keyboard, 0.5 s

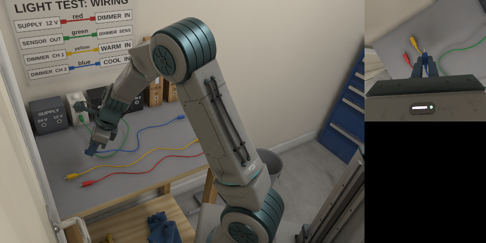R -238 677 679, -41 91 -3, -7 0 100, 12. Base. Camera 1616, 5 62 78, 100 -8 0

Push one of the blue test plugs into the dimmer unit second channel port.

> d126 r4 w30 e21 x12
